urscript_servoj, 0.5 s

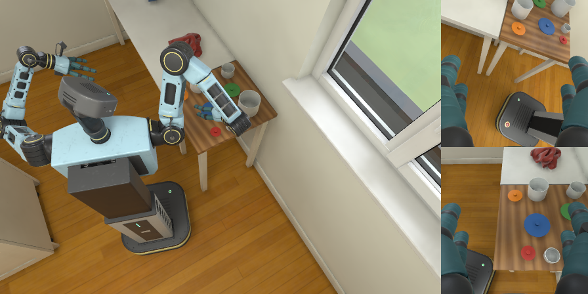R joints 151 8 68 138 57 109 108, 186 -413 1147, 81 28 -52, 33 -95 -1, 112, tips 19 -66 131, 19 66 131, -19 66 131, -19 -66 131. L joints 54 43 -28 110 -81 85 -88, 468 89 1135, 13 -77 -63, -83 -43 36, 112, tips 19 66 131, 19 -66 131, -19 -66 131, -19 66 131. Torso joints 699. Base. Camera -468 -279 2125, 42 -12 -90, -20 -98 4
servoj([2.6394, 0.1364, 1.1945, 2.4164, 0.9866, 1.9022, 1.8829]) # right
rq_move(0) # right
set_thumb([0.019, -0.066, 0.131]) # right
set_index([0.019, 0.066, 0.131]) # right
set_middle([-0.019, 0.066, 0.131]) # right
set_ring([-0.019, -0.066, 0.131]) # right
servoj([0.9388, 0.7435, -0.4808, 1.9266, -1.4207, 1.4821, -1.5367]) # left
rq_move(0) # left
set_thumb([0.019, 0.066, 0.131]) # left
set_index([0.019, -0.066, 0.131]) # left
set_middle([-0.019, -0.066, 0.131]) # left
set_ring([-0.019, 0.066, 0.131]) # left
set_torso([0.699])
set_base([0.000, 0.000, 0.0000])

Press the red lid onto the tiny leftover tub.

servoj([2.6424, 0.1404, 1.1907, 2.4139, 0.9823, 1.9029, 1.8800]) # right
servoj([0.9378, 0.7454, -0.4792, 1.9330, -1.4204, 1.4812, -1.5328]) # left
set_base([0.086, 0.062, -0.1209])
